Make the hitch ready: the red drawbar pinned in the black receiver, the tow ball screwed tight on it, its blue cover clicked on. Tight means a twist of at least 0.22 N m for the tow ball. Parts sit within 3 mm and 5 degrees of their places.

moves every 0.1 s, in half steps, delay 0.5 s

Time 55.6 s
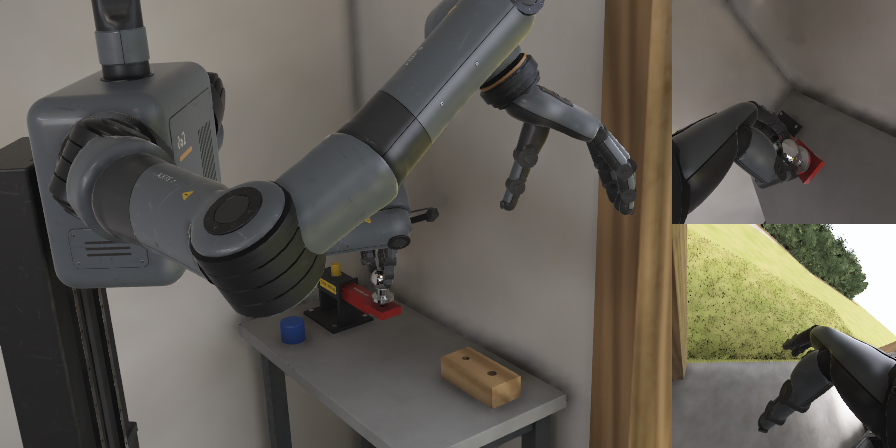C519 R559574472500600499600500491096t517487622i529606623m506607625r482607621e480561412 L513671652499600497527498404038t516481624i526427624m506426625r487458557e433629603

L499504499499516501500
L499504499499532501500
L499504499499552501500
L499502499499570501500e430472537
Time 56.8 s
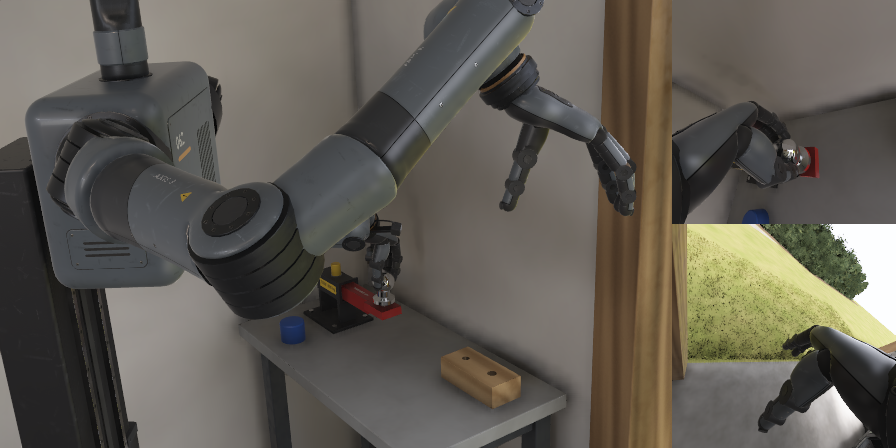C519 R559574472500600500600500491096t517487622i529606623m506607625r482607621e480561412 L513672651496600500446497416038t516481624i526428624m506426624r487458557e414619614

L504500501500558500500
L506502500499556501500
L509502503499548501500e597396542
R504502499 L507500504500540500500e557456516
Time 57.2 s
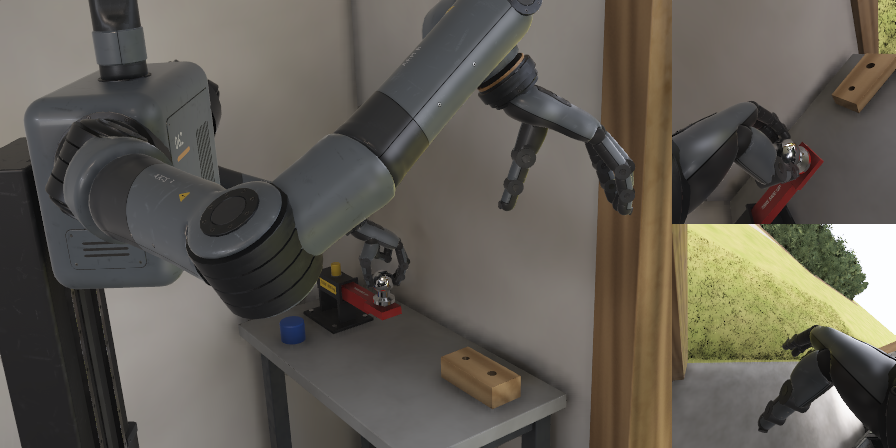C519 R558574472500600500600499491096t517487622i529606623m506607625r482607621e480561412 L512672651496600502402497480038t517482624i526428624m506427624r486457556e406597634

L507500504500536500500e508518500
L507500504500538500500m500520493e484558490
L506500503499538499500e484566487
R503500506 L504500504500544500500e498564487
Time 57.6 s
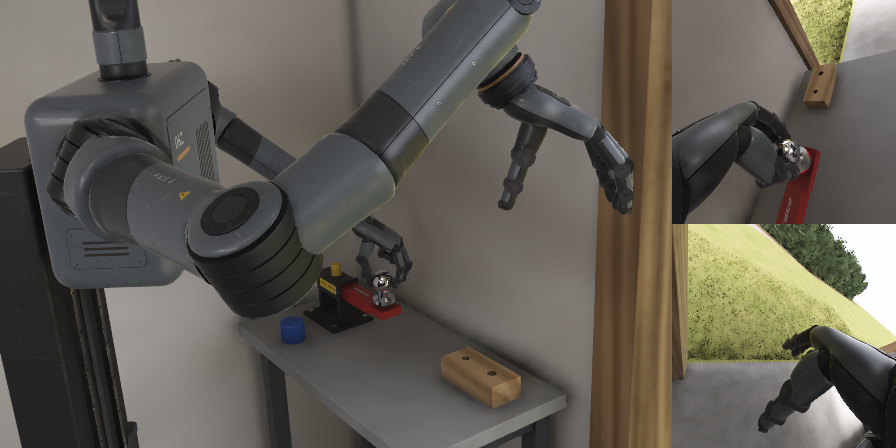C519 R558574472501600499600499491096t517487622i529606623m506607625r482607621e480561413 L511673651496600503402496519038t517482624i526429624m506427624r486457556e419571649

L506502503500570500500
L506502503500598500500
L507502501499610501500
L507502501499612501500
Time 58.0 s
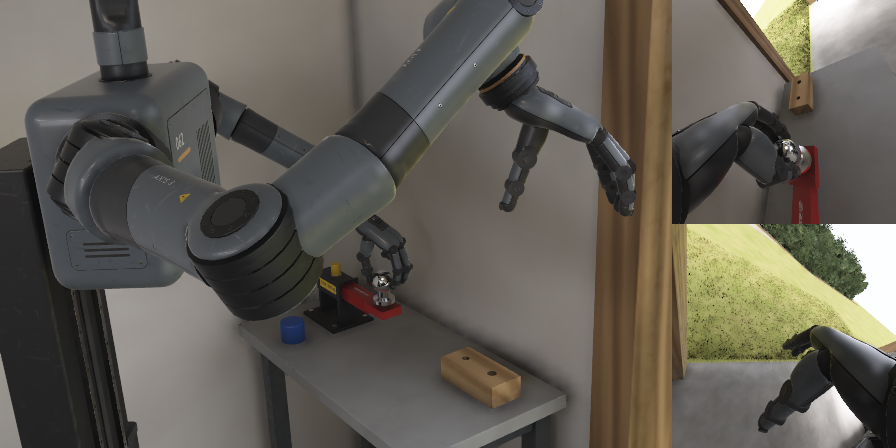C519 R558574472500600500600500491096t517487622i529606623m506607625r482607621e480561412 L511673651497600504413495549038t518482624i526429624m506427624r486457556e423570650

L507502501499612501500t502455482
L507502501499600501500
L508500500499560501500e552506492
L508500497500522500500
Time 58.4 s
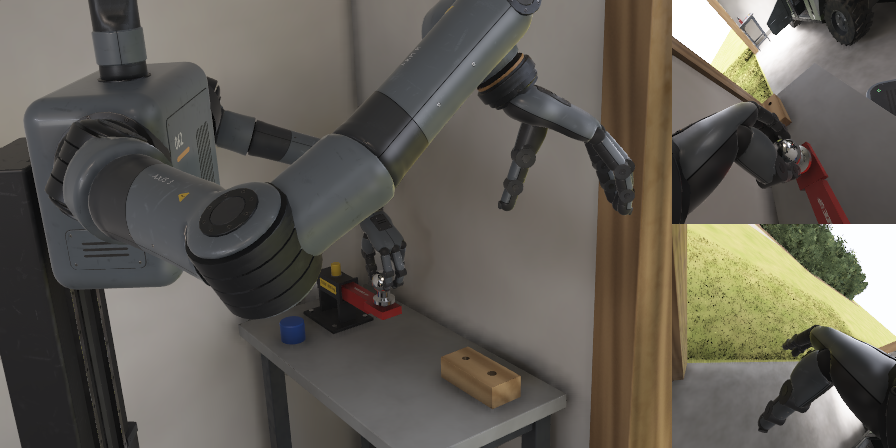C519 R558574472501600500600499491096t517487622i529606623m506607625r482607621e480561412 L511673651500600505454496589038t518482624i526428624m506427624r486457556e427582648

hold
hold
L507502499499498501500t501467490i499515496m500515495
L506500497496496504500t500490498i500505499m500505499
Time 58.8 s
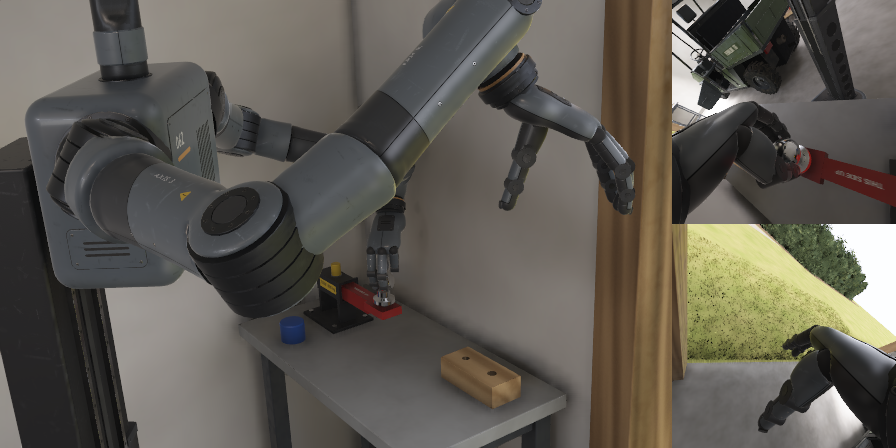C519 R558574472500600499600499491096t517487622i529606623m506607625r482607621e480561412 L511673652501600503527497596038t518482624i526428624m506427625r486457556e445588646

L504500499496492504500t501501500i500499500m500500501
L503500497499480501500t501501500i500499500m500499500
L503500497501448499500t500501500i500498500m500498500
L501500499500416497500t500501500i500498500m500498499
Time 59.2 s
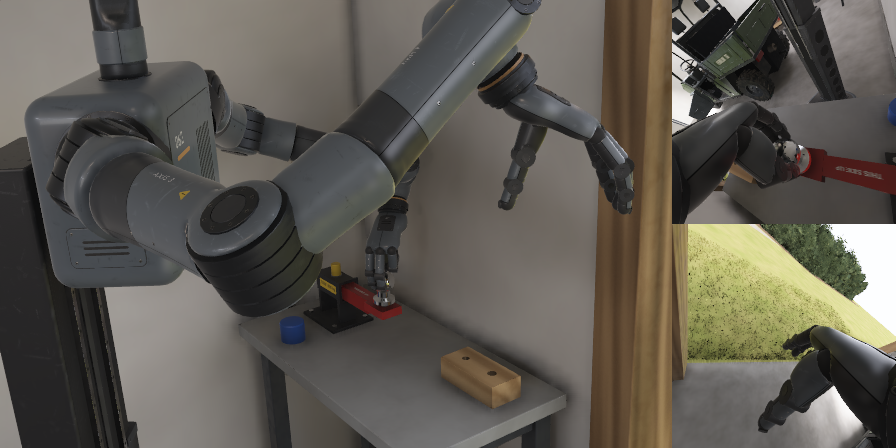C519 R558574472500600499600499491096t517487622i529606623m506607625r482607621e480561412 L511673652501600503531497595038t518482624i526428624m506427625r486457556e447587646

L499500499499396499500t500506500i501494500m500494500r500501502e417476511
L499500499499388499500t499503500m500497500r500502506
R499498501 L499498499500388497500t499500500i500498500m500499500r500503506
R500500500 L501498499501394496500t499497500i500501500r500502506e428446505
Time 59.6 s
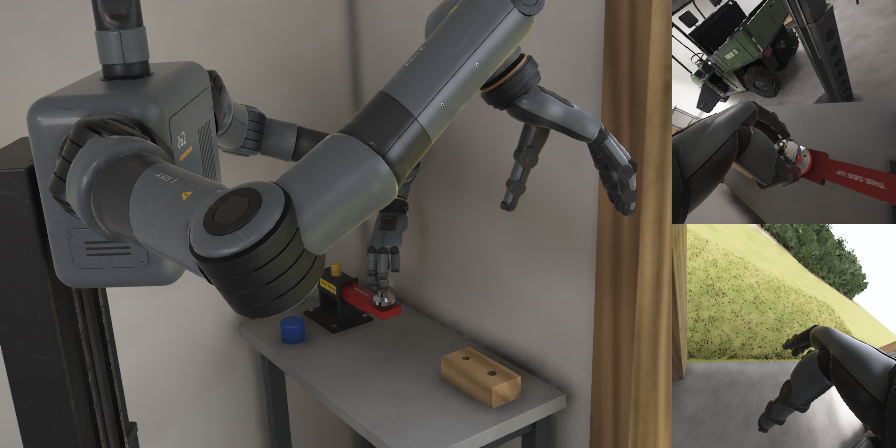C519 R559574472500600499600500491096t517487622i529606623m506607625r482607621e480561412 L511673651499600501519499598043t518485624i526425625m506425625r486457556e447588646

L503498497500420497500i500502500r500501505
L503498497500450497500t500498500
L503500500500464497500e503458508
L501502501500468497500t500499500r500500501
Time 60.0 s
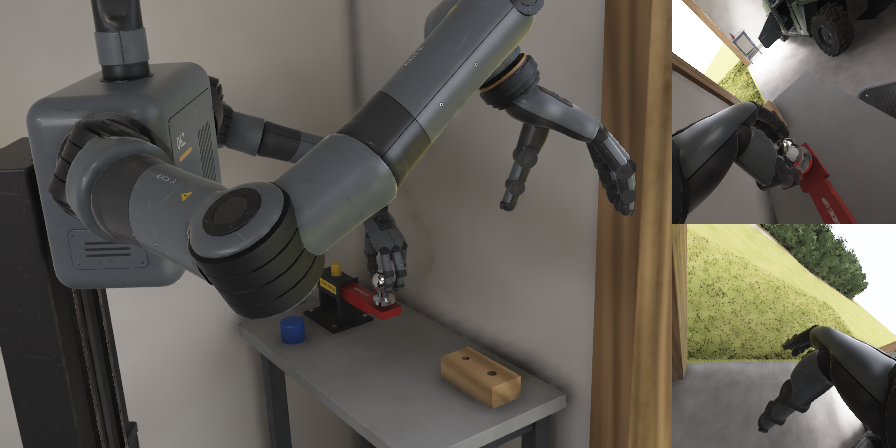C519 R559574472500600499600500491096t517487622i529606623m506607625r482607621e480561412 L511673651498600501445498584052t518489624i527420625m506421625r487459560e431583648

R500500500 L500502503501468499500t500498500
L500500497500470500500e507470504
L500498492499470499500
L500500494499458499500e415590467
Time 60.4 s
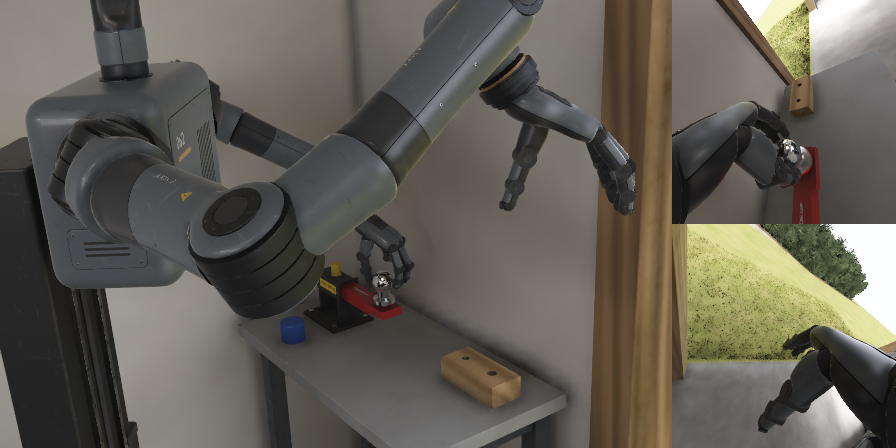C519 R559574472500600500600500491096t517487622i529606623m506607625r482607621e480561412 L512672651499600501411498545048t517486624i526422625m506421625r487460566e421573649

L499500501501446499500
L500500503501440499500t500498500
L500500503501434499500
L501502501501414499500e472634397
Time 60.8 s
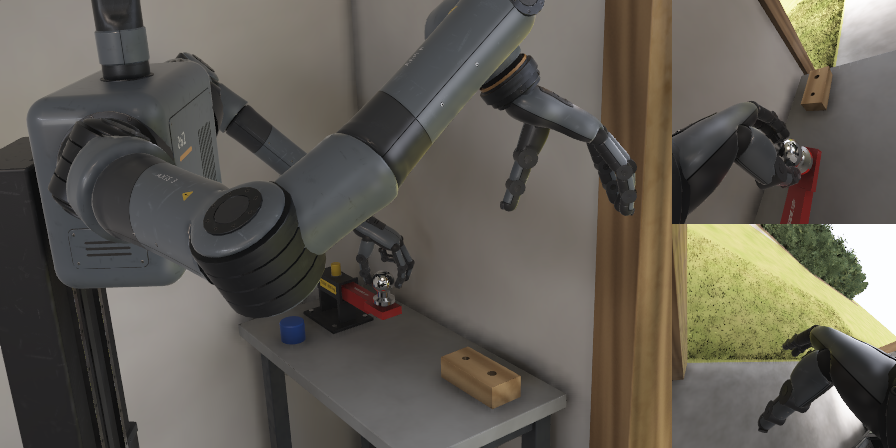C519 R559574472500600499600500491096t517487622i529606623m506607625r482607621e480561412 L512673651498600501403498523048t517486624i526422625m506421625r487460566e425564651

L501502501503396500500
L501500501503388500500t500501500
L501502501503388500500e563598405
L500504500503388500500
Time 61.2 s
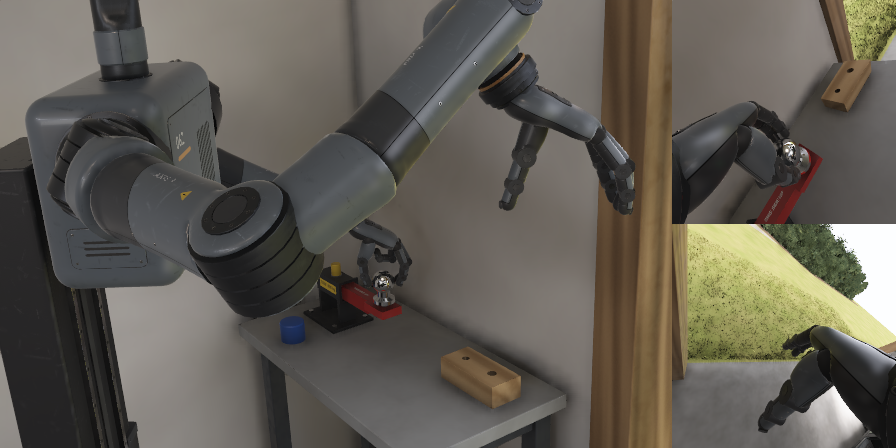C519 R558574472500600499600500491096t517487622i529606623m506607625r482607621e480561412 L512673651499600500401499483047t517485624i526422625m506421625r487460566e408587640

L500502500500388500500
L500502500500386500500e614548444
L501502499501388501500t500499500
L501502499500388503500
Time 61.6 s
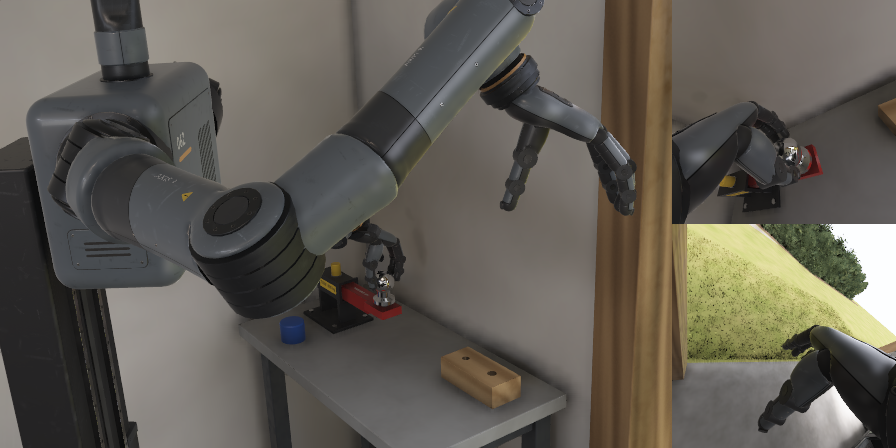C519 R559574472500600499600500491096t517487622i529606623m506607625r482607621e480561412 L512672651499600500432500427046t516485624i526422625m506421625r487460566e407614618

L499502499499390501500
L499500499500398503500
L499498501500406503500e621484459
L499500501500408500500e638468439
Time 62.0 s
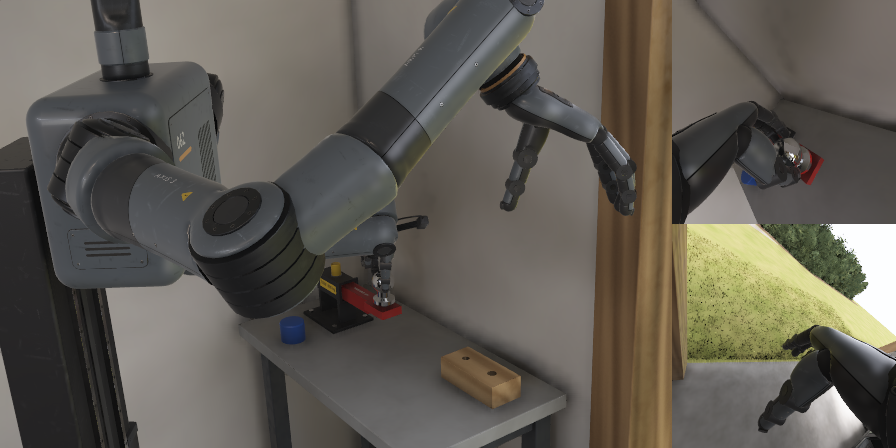C519 R559574472500600499600500491096t517487622i529606623m506607625r482607621e480561412 L512672652501600501519501402047t516486624i526422625m506421625r487460566e427628602

L499504496500406500500e644448445
L498504490499428501500t501498500e607448474
L501504490497464503500t501498500e552472492
hold
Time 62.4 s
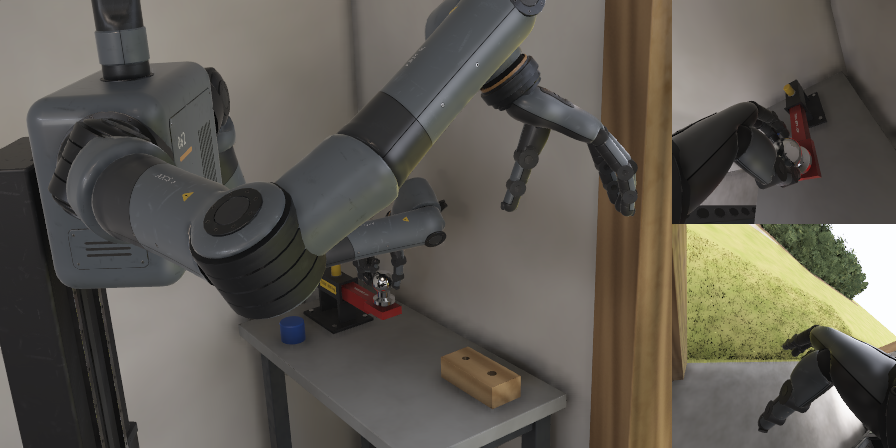C519 R559574472500600499600500491096t517487622i529606623m506607625r482607621e480561412 L512672652500600502583501444047t516486624i526422625m506421625r487460566e452630594

hold
hold
hold
L500498500500506500500i500503500m500503500
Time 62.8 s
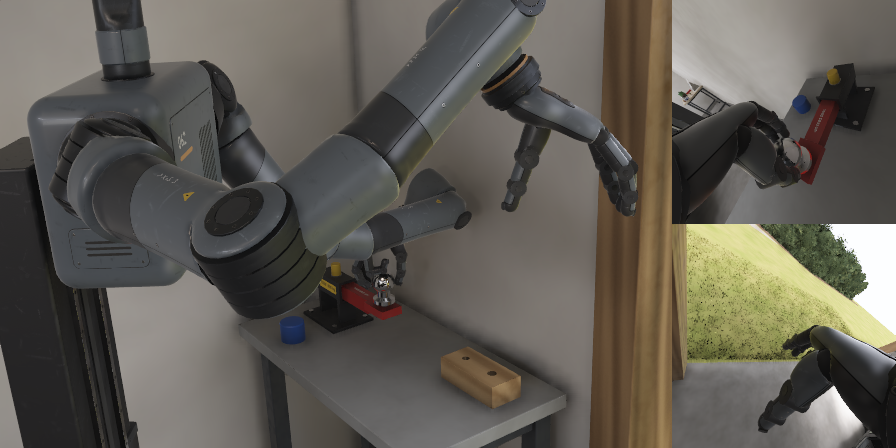C519 R559574472500600499600500491096t517487622i529606623m506607625r482607621e480561412 L512672652500600501600500496047t516485624i526422625m506422625r487460566e479621584

L500498500501518499500t500499500i500505500m500505500
L500500500501552499500m500505500
L500500500500588500500t500493499i500502500m500502499
L499498501499606501500t501478496i499508498m500508497r500499498e394546483
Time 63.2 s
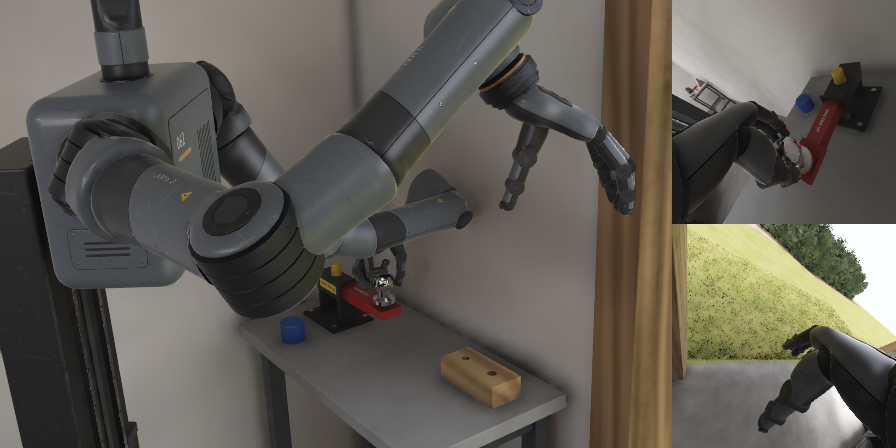C519 R559574472500600499600500491096t517487622i529606623m506607625r482607621e480561412 L511673652499600501600501501047t517485624i526422625m506422625r487460566e481620584

L500498500499610501500t503465490i499516496m500515494r500500497e369544508
L500500500501610501500t503464489i499517496m500516494r500500497e363534517
L501498501500612500500t503467490i499517496m500517495r500500497e352518545
L500498500500612500500t502471492i499516497m500515496r500500497e347500574
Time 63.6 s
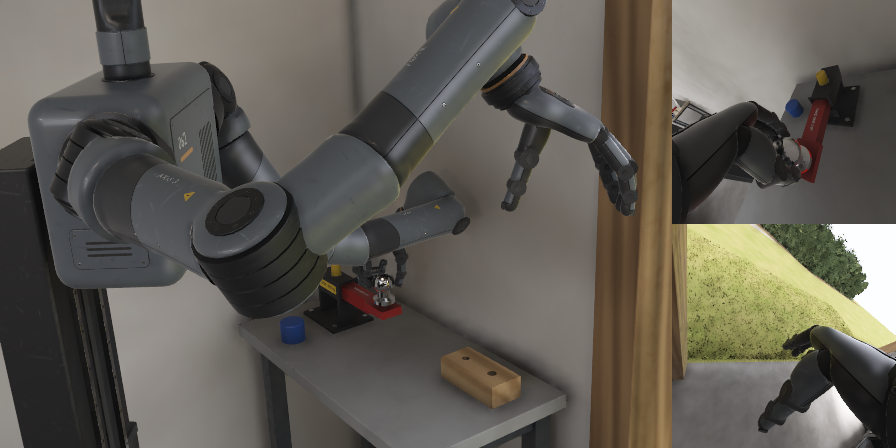C519 R559574472500600499600500491096t517487622i529606623m506607625r482607621e480561412 L512673652500600501596501474043t517485624i526425625m506426625r487460566e476623581

L500498500499612501500t503475494i499513498m500512497r500500497e359482572
L500498500499612501500t502480495i499510498m500510497r500500497
L501498499499612501500t502484497i499508499m500508498e390458566
L501498499497612500500t501488498i500507499m500506498r500499497
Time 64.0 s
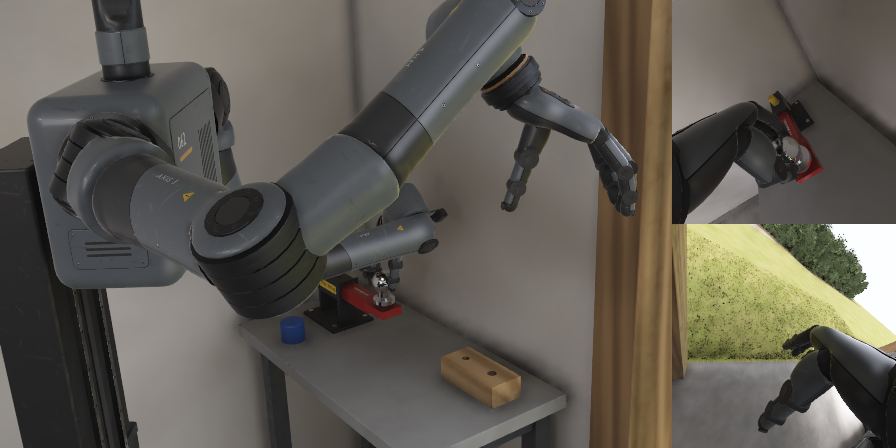C519 R559574472500600500600500491096t517487622i529606623m506607625r482607621e480561412 L512673652499600502547502411038t517480623i526426624m506426624r487460563e451632581

L501498499497612500500t501490499i500506499m500506499
L501498499499612499500t501491499e439404622
L503498497497610500500t501489498i499507498m500507498r500499499
R500500497 L501496496497596500500t501487498i499508499m500508498
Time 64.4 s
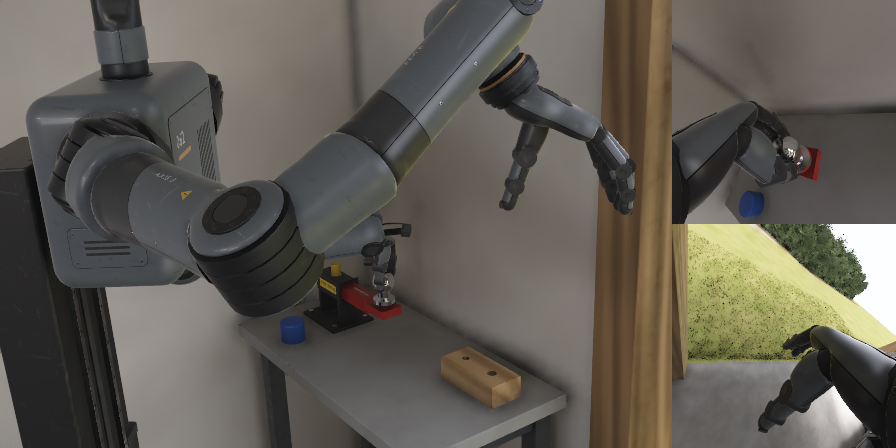C519 R559574473500600499600500491096t517487622i529606623m506607625r482607621e480561412 L512673651499600502475501403038t517481623i526426625m506426624r487460560e422629595

L501496496497582500500t502486498r500498499e525380609
L500498497499578501500t503482497i499509499m500509498e542412577
L500498497499578501500e551446550
L499496499499580501500t503483497
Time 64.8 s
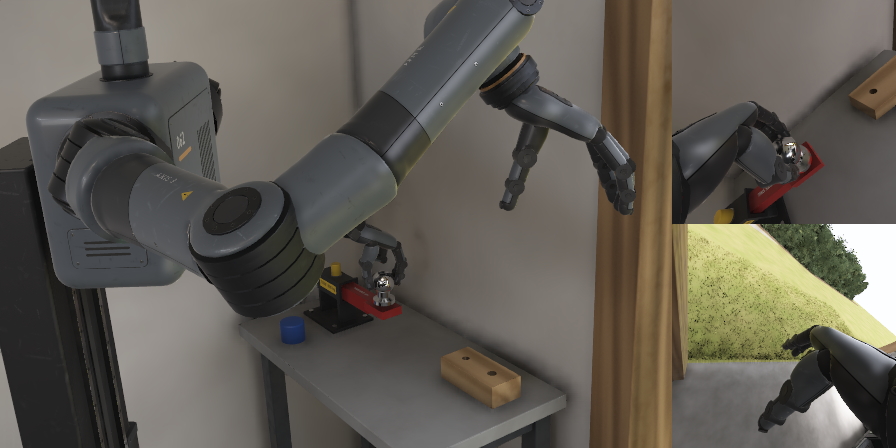C519 R559574473500600499600500491096t517487622i529606623m506607625r482607621e480561412 L512673651499600502407500463039t516482624i526426625m506426625r487459557e405614616

R500500500 L500498497497588503500t503484497i499507499m500507498
L500498497497600503500t502485498
L500498497499608501500t502486498i500506499
L500498497499612501500m500506499
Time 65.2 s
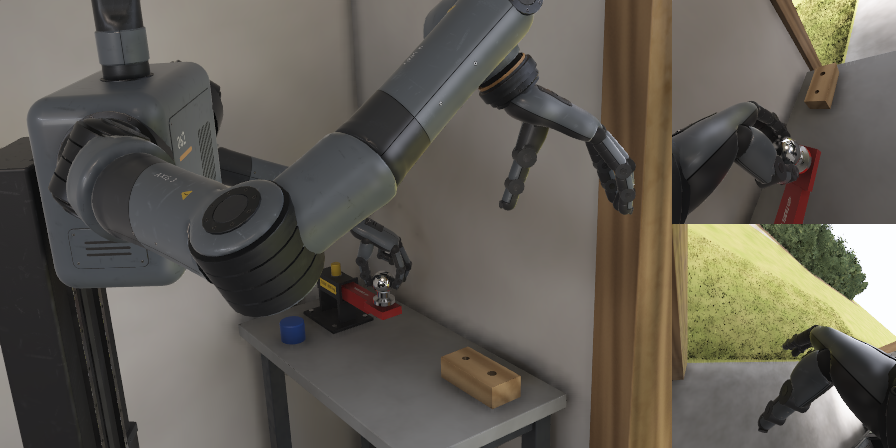C519 R559574472500600499600500491096t517487622i529606623m506607625r482607621e480561412 L511673651499600502403499525039t516482624i526427625m506426624r486457556e408590639

L500498497500612503500m500505499
L500498497500610503500t501486498
L500496500500590503500i500505499e578496498
L500496500500546503500t500486498
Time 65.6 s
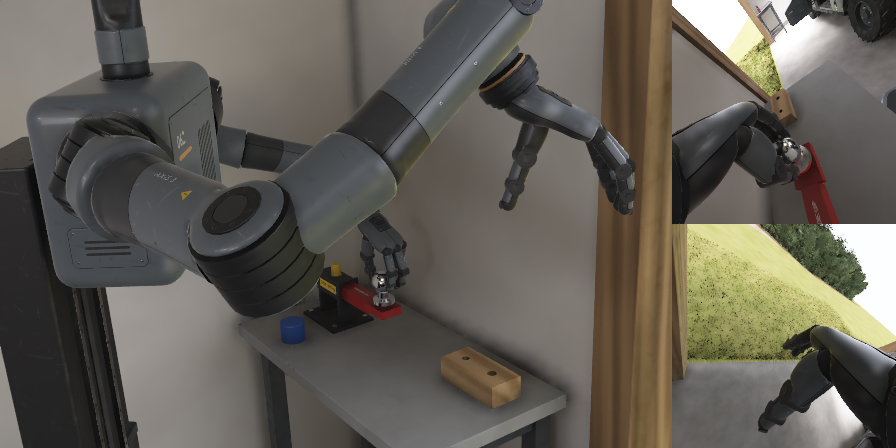C519 R559574473500600499600500491096t517487622i529606623m506607625r482607621e480561412 L511673651500600501442499581039t517482624i526427625m506427624r486457556e422589644

Lt500487498
L499496499503502500500
hold
hold
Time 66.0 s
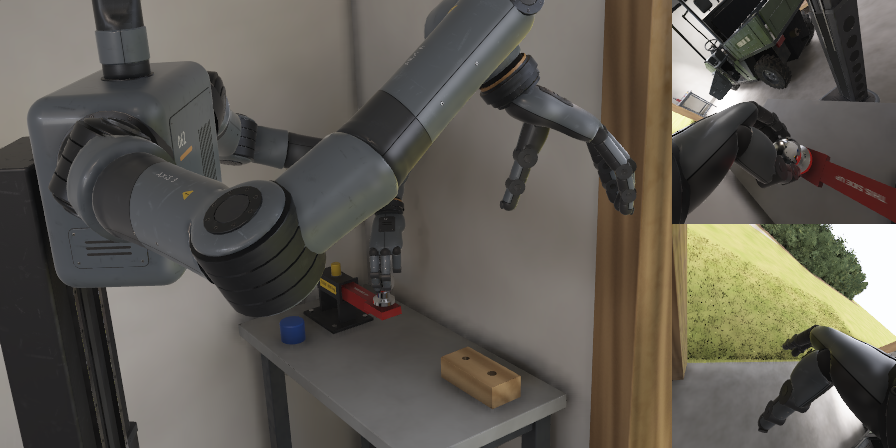C519 R559574473500600499600500491096t517487622i529606623m506607625r482607621e480561412 L511673651500600500519500598039t518483624i526427625m506427625r486457556e443591644

L501498499500494500500t500493499i500503499m500503499
L501498499500482500500t500499500i500501500m500501500
L500498497500448500500t500501500i500499500m500499500
L500498497500414500500t500501500i500498500m500498500
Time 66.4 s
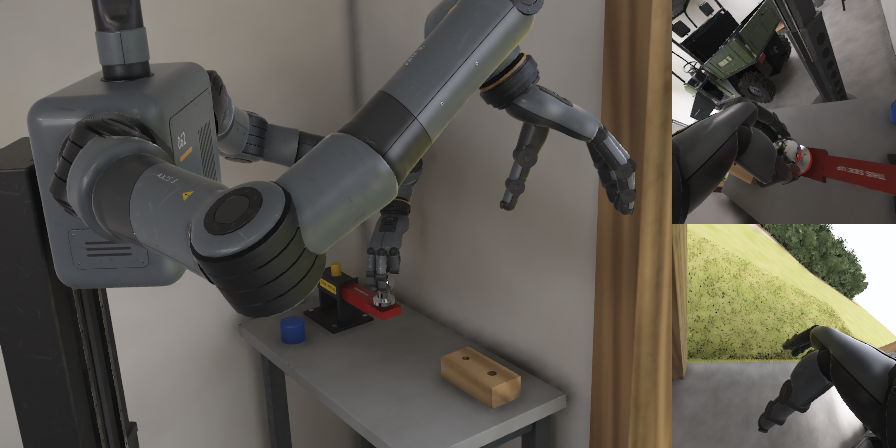C519 R559574473500600499600500491096t517487622i529606623m506607625r482607621e480561412 L511673651500600501531499595039t518483624i526426625m506427625r486457556e448591644

L499498499499396499500t501501500i500498500m500497500e411484508
L497500500500390497500t501501500i500497500m500497500
L497498500501390499500t501502500
R500500497 L500498500501390499500
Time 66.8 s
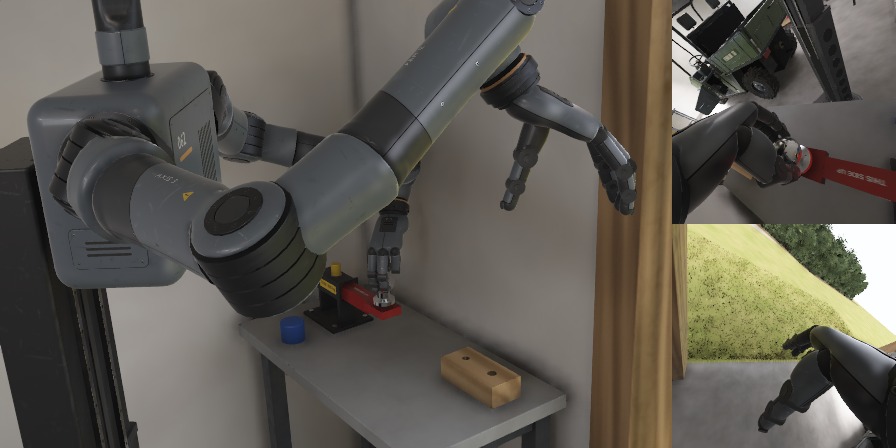C519 R559574472500600499600500491096t517487622i529606623m506607625r482607621e480561412 L512673651499600501521499598041t517484624i526425625m506427625r486457556e447591645

L503500500501404496500t500499500m500498500r500502504
L501500499501422496500t499498500r500503506
L500502497500430497500m500499500r500502507e455504483
L501502499500432497500r500501506e444552459
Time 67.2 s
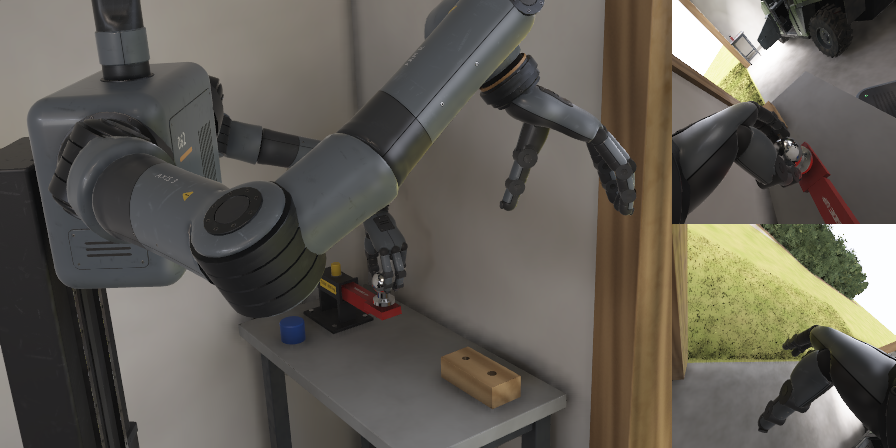C519 R559574473500600499600500491096t517487622i529606623m506607625r482607621e480561412 L512673651498600501447498585046t518486624i526423625m506423625r486457556e430588646

L501500499500430497500
L501498499501428496500t500499500
L501498499503418497500
L501502499503402500500t500498499
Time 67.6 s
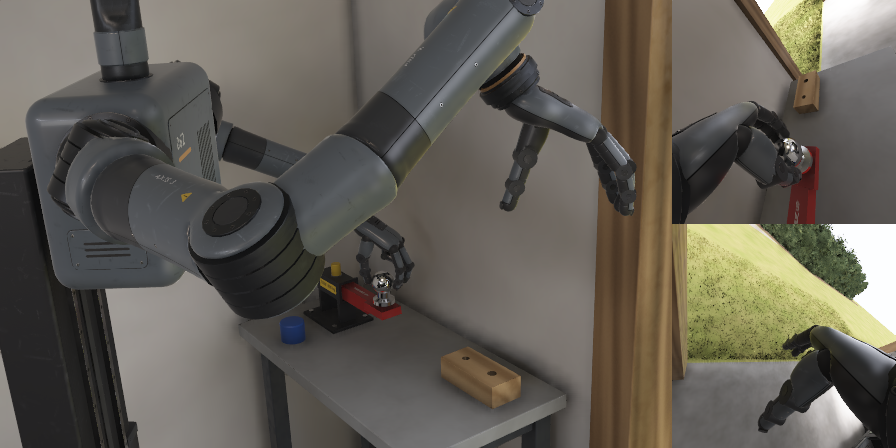C519 R559574472500600500600500491096t517487622i529606623m506607625r482607621e480561412 L512673651498600501406498533048t517486624i526422625m506422625r487459561e416581646

L501502499503390500500
L501502499503388500500
L503502500503388500500e581576403
L501502501503386500500t501499500e594554433
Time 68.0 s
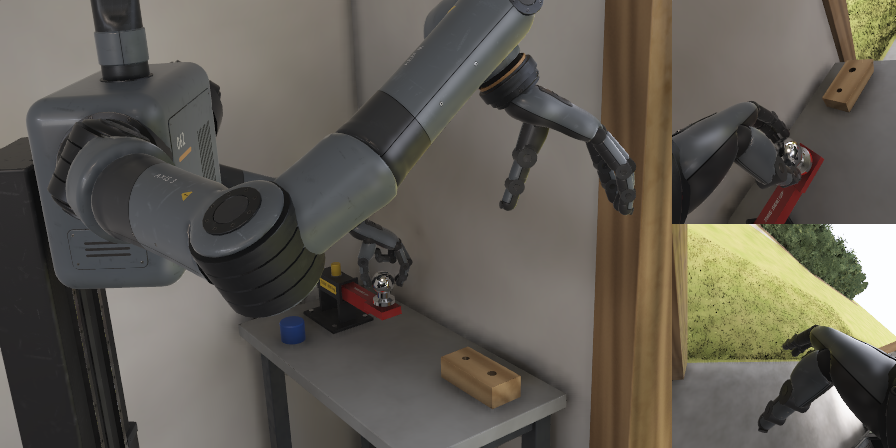C519 R559574472500600499600500491096t517487622i529606623m506607625r482607621e480561412 L512673651499600500401499488048t517486624i526422625m506421625r487460565e405596634

L500502500503386500500e603538455
L500502500501388501500t501499501e607524474
L500500500501388501500e610512493
L500498500501388501500
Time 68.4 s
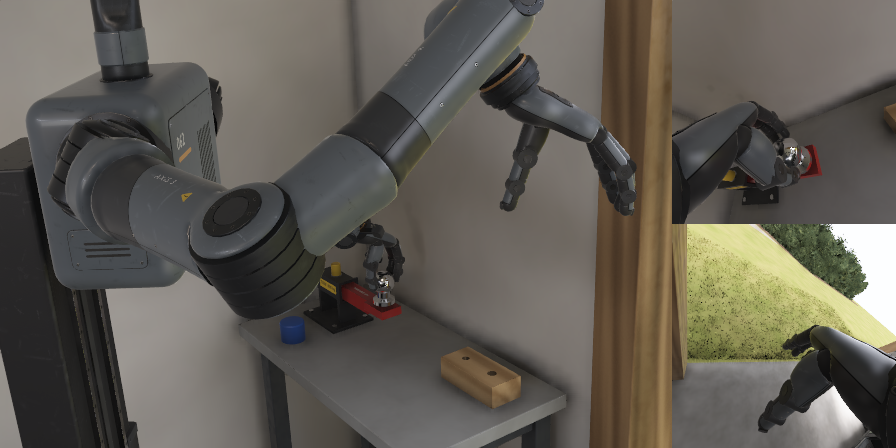C519 R559574472500600499600500491096t517487622i529606623m506607625r482607621e480561412 L512673651500600500445499417047t516485623i526422625m506421625r487460565e410621608

L499498501501392501500e617496483
L499498499500400503500t500499500
L499496501501404501500e627476456
L497498500501404501500t500499499e647460436
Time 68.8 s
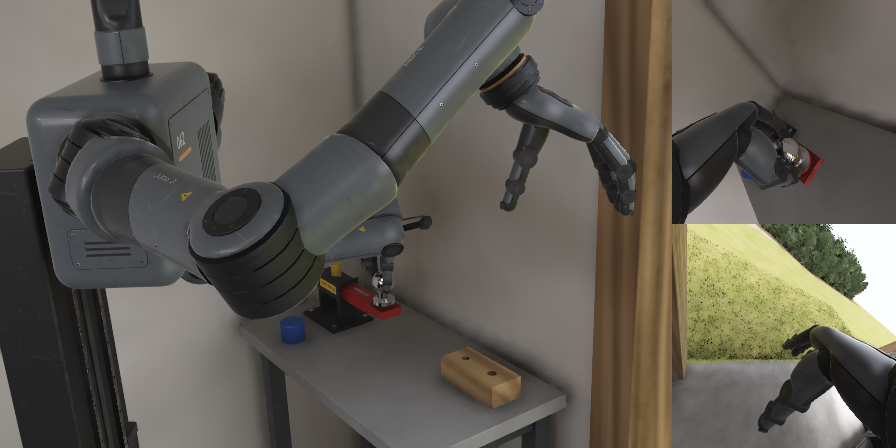C519 R559574472500600499600500491096t517487622i529606623m506607625r482607621e480561412 L512673652500600500515500401047t517485623i526422625m506421625r487460565e431630597

L498504490499410501500e634446452
L500504489499444504500t500498499e580460481
Le528484494
L497500500501498501500
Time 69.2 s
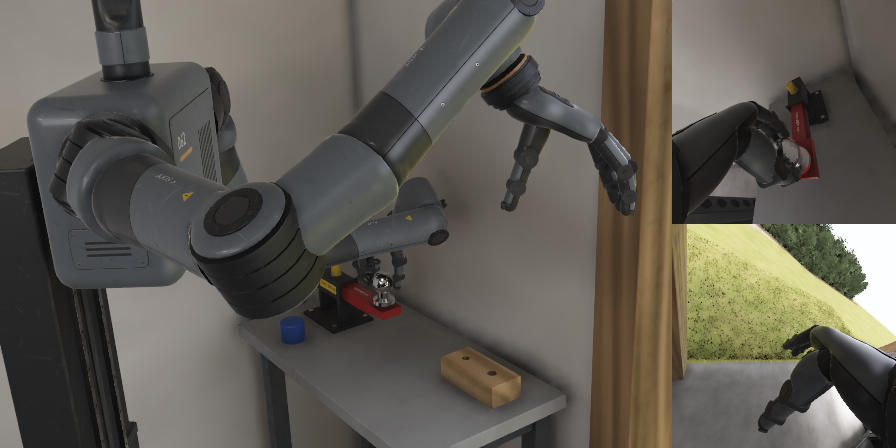C519 R559574472500600499600500491096t517487622i529606623m506607625r482607621e480561412 L512673653500600501586500449047t517486624i526422625m506421625r487460565e454630594

hold
Lt500500501i500503500m500503500r500500501
L500498500500506500500i500505500m500506500
L501500499500518500500r500500501
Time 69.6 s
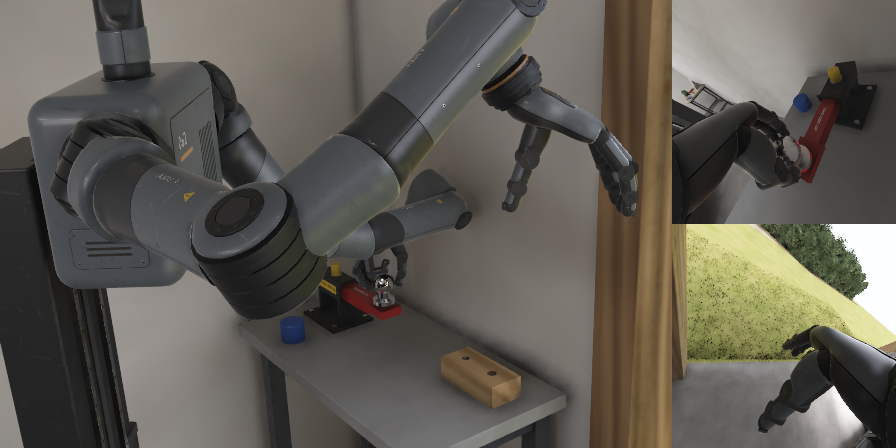C519 R559574472500600499600500491096t517487622i529606623m506607625r482607621e480561412 L512673652499600500600501499046t517485623i526422625m506421625r487460565e479621584

L500500500500550500500t501489499i500503500m500503499r500500499
L501500501500584500500t502474494i499510498m500509496r500500497
L501498501500604500500t503462488i499517496m500515494e401544478
L500496500501610501500t502469491i499514496m500514495r500500497e377542497
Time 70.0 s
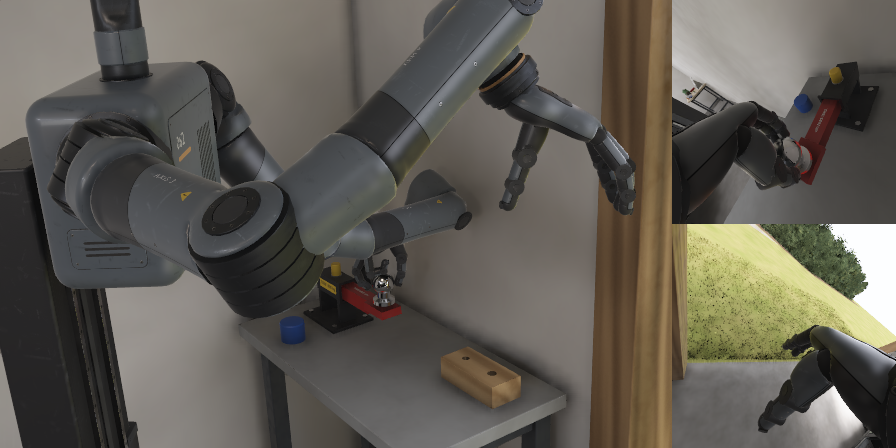C519 R559574472500600499600500491096t517487622i529606623m506607625r482607621e480561412 L512673652499600501600501498046t517486624i526423625m506423625r487460566e480621584

L500496503501610501500t502471492i499516496m500516495r500500497e363534522
L501494504500612500500t502476494i499513498m500513497e348518558
L500494503499612501500t502479495i499511498m500511497r500500497e344498582
L500496500499614501500t502483497i499508499m500508498e358480576
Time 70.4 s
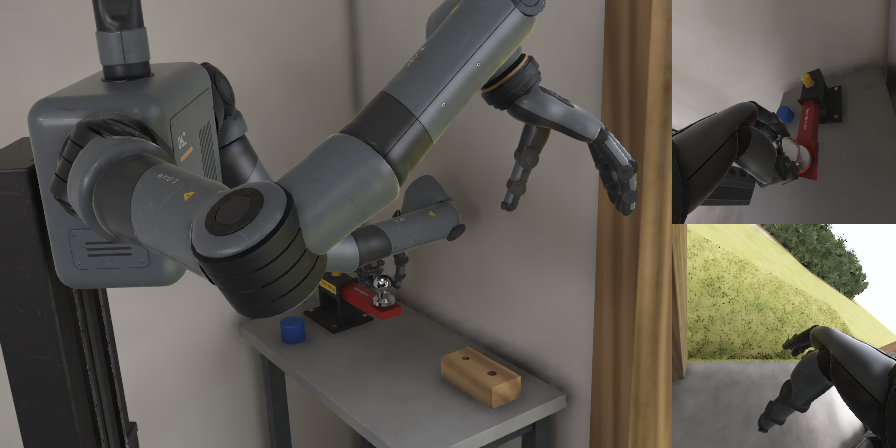C519 R559574472500600499600500491096t517487622i529606623m506607625r482607621e480561412 L512673652499600501589501455038t517481623i526426625m506426624r487460564e472625580

L501496499497612500500t501488498i500506499m500506499r500499497
L501496499497612500500t500491499i500504499m500504499e393456566
L501496499499612499500t500492499r500499498
L501496499499612499500t500492499r500499499
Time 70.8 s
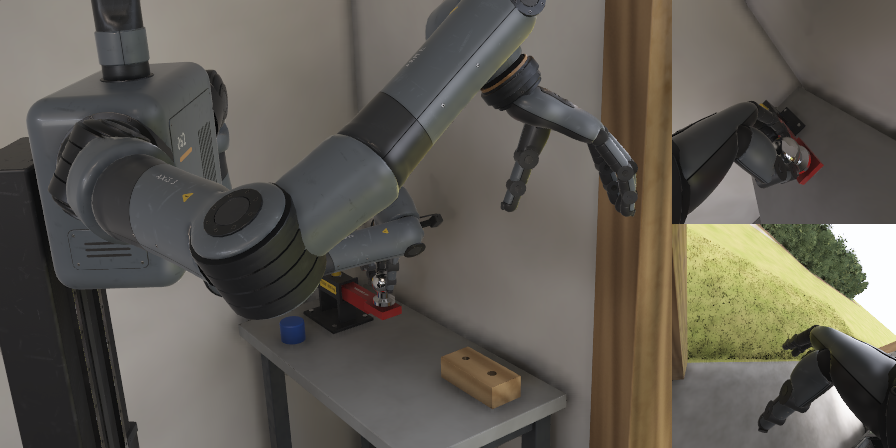C519 R559574472500600500600500491096t517487622i529606623m506607625r482607621e480561412 L512673652499600501526502404038t517481623i526427625m506426624r487460561e443632585

L501496499499612499500t500489498i500506499m500506498r500499499e442400625
L501496499497610500500t500487498i499507499m500508498
L503494497497596500500t501485497i499508499
L504494499497582500500t501484497m500509498e528380606
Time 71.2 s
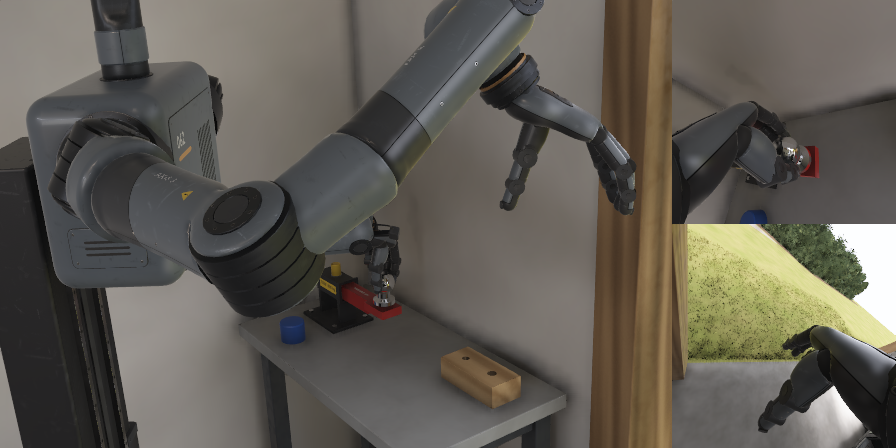C519 R559574472500600499600500491096t517487622i529606623m506607625r482607621e480561412 L512674651498600501455500410039t517482624i526426625m506426625r487459558e416626600

L503494500497576500500e543410576
L500496500499578501500m500507498e550444549
L500494500499580501500t502485498i500506499
L501494499499586501500
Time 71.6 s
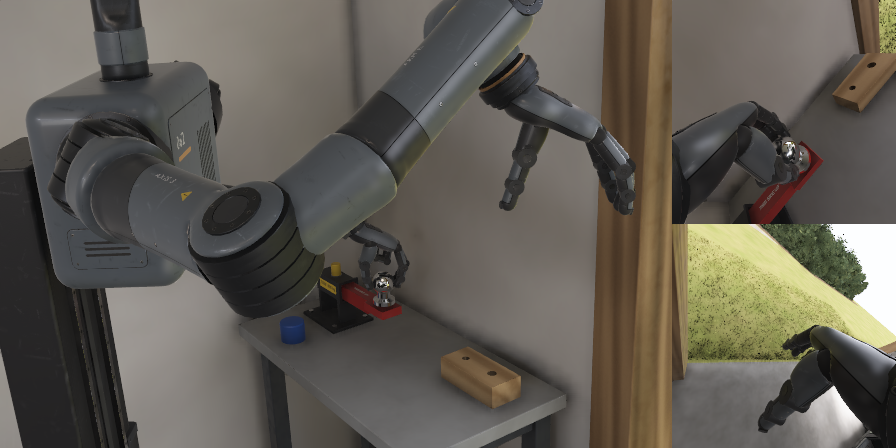C519 R559574473500600499600500491096t517487622i529606623m506607625r482607621e480561412 L512674651498600502402499481039t516482624i526426625m506426625r486458557e404606625

L501496499499598501500t502487498m500506498
L501496499499608501500t501487498i500505499
L501494499497612503500m500505499
L501494499499612504500t500488498
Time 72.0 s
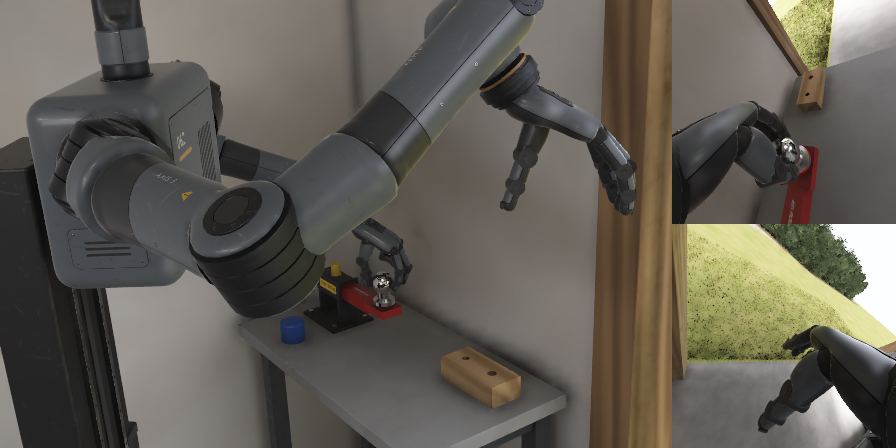C519 R559574472500600499600500491096t517487622i529606623m506607625r482607621e480561412 L511674651499600502408498539039t516482624i526427625m506427625r486458557e412587642

L501496499500610503500
L501494499501592501500t500487498e578494498
L501494499501550501500
L501494499501516501500
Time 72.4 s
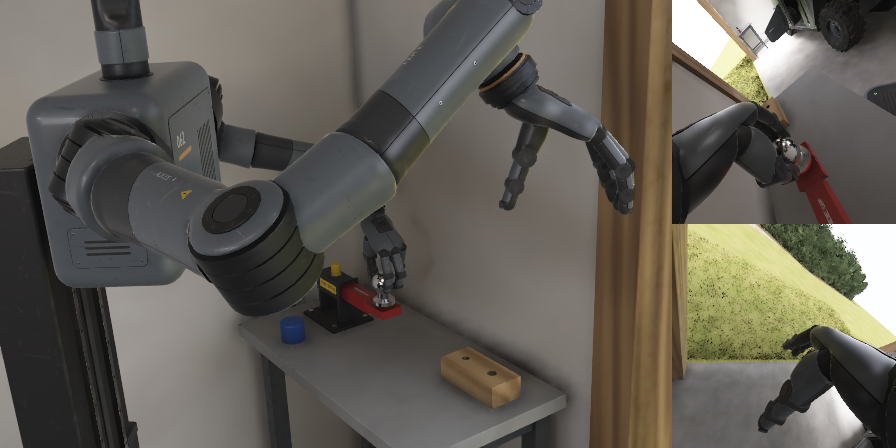C519 R559574473500600499600499491096t517487622i529606623m506607625r482607621e480561412 L511674651500600501458499591039t517483624i526427625m506427624r486458557e427589645

hold
hold
L501494499500494500500t500492499i500503499m500503499
L501496499500482500500t500499500i500501500m500501500
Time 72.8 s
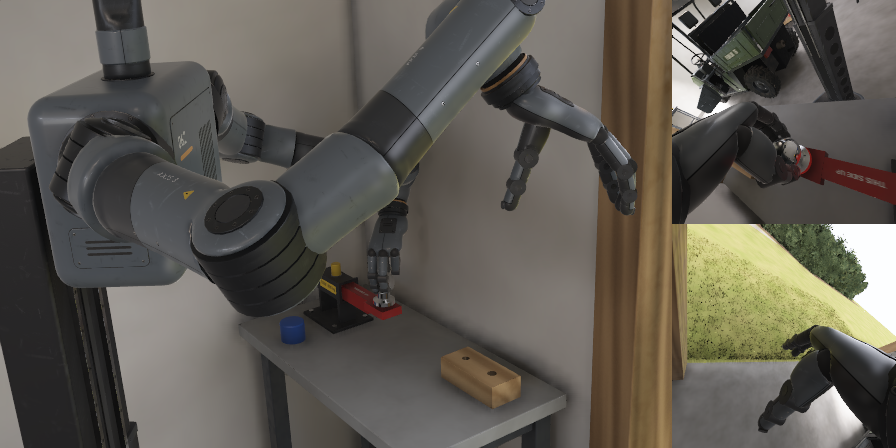C519 R559574473500600499600500491096t517487622i529606623m506607625r482607621e480561412 L511674651500600501524499597039t518483624i526427625m506427625r486458557e446591644

L501496499501450499500t500501500i500499500m500499500
L501496496501416499500t500501500i500499500m500498500
L499498499501396499500t500501500i500498500m500497500
L497500500500390500500t501501500i500497500m500497500e405478505
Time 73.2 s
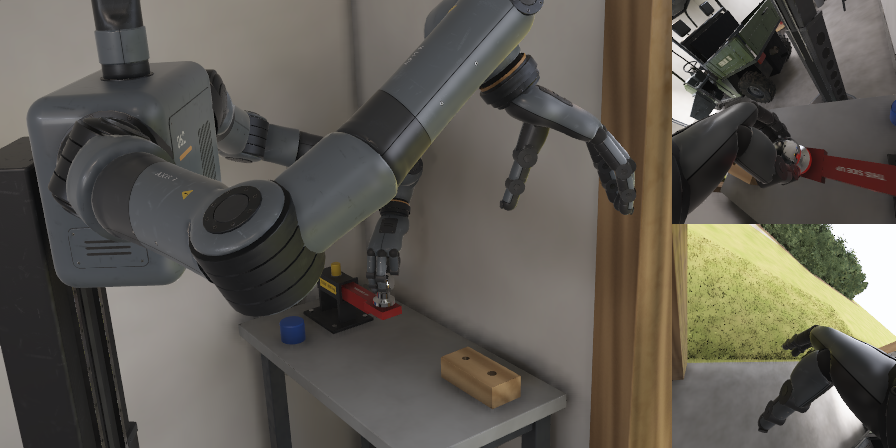C519 R559574473500600499600500491096t517487622i529606623m506607625r482607621e480561412 L511674651499600501530500595039t518483624i526427625m506427625r486458557e448590644

L497498500501388499500
L500498500501390499500
L501498501500406497500i500499500m500498500r500501502
L503500500501422496500t500498500i500499500r500501505
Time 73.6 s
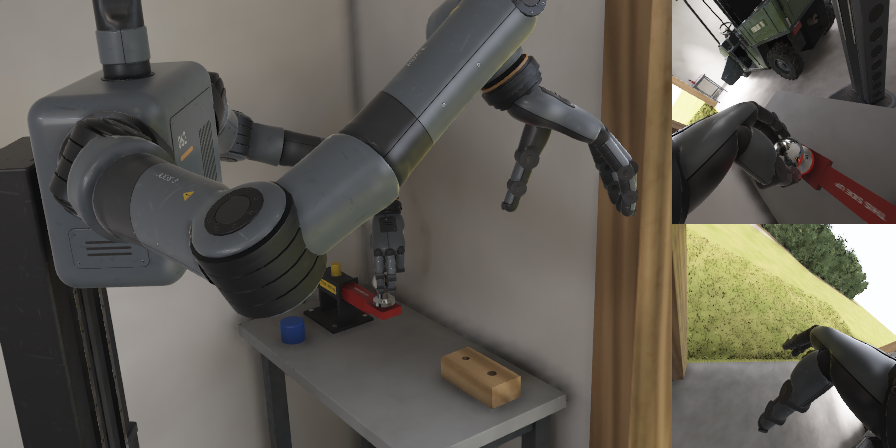C519 R559574472500600500600500491096t517487622i529606623m506607625r482607621e480561412 L512674651499600501486499599045t517487624i526426625m506426625r486458557e440590645

L501502499501430496500r500501505e455500486
L500502497500434497500t499498500r500501506e445548462
L501500499500432497500
L500498500503432497500
